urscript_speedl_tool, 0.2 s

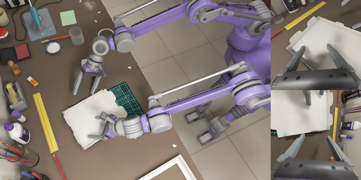R -219 855 450, -38 77 -52, -74 -58 -33, 80. L -163 895 294, -71 67 21, 28 0 96, 80. Camera 912, 2 88 48, 100 -2 0

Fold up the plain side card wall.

speedl(in_tool([0.055, -0.006, -0.066, 0.16, 0.06, -0.08]), a=5) # right
rq_move(0) # right
speedl(in_tool([0.000, 0.000, 0.000, 0.00, 0.00, 0.00]), a=5) # left
rq_move(0) # left
